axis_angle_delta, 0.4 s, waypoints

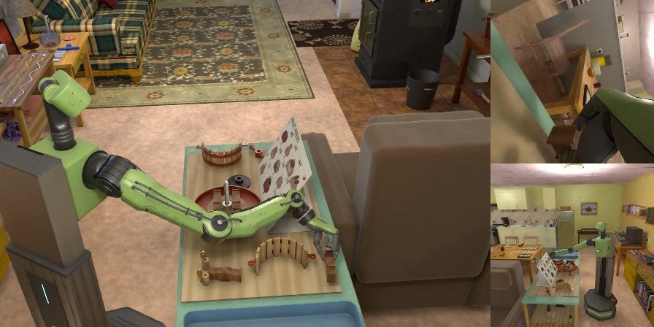R 357 -774 66, -50 -37 -78, 47 -88 11, 11, tips 15 28 124, 15 64 125, 7 45 63, -10 43 56. Base. Camera -851 -1123 1292, 72 40 -57, 47 -88 -1

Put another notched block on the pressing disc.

position: 0.0 0.0 10.0; rotation: 0.56 -0.40 0.73 0.1; gripper: 0.0; thumb: 0.6 4.3 -2.1; index: 0.9 -4.2 -2.4; middle: 0.0 0.0 0.0; ring: 0.0 0.0 0.0
base: 0.0 0.0 0.0
